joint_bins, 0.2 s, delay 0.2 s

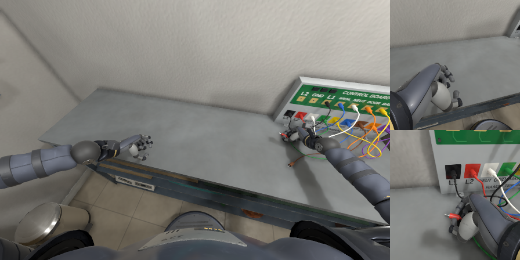R joints -4 62 -8 85 57 -27 55, 538 -507 0, 37 43 -82, 76 -65 0, 2, tips 17 34 107, 18 57 108, 7 44 65, -10 41 58, -21 40 52. L joints 75 78 -107 128 50 -20 70, 412 183 90, -10 -57 -82, -98 18 0, 13, tips 17 -27 107, 17 -67 107, 7 -44 74, -10 -40 66, -22 -39 60. Torso joints 753. Base. Head -2 52. Camera 125 -2 597, 62 -2 -79, -3 -100 0

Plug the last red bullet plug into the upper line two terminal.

125 132 132 133 128 125 132 0 128 125 132 128 130 131 128 128 126 128 129 127 128 128 127 128 128 128 128 128 128 128 36 128 128 128 128 128 128 128 128 128 128 128 128 128 128 128 128 128 128 128 128 128
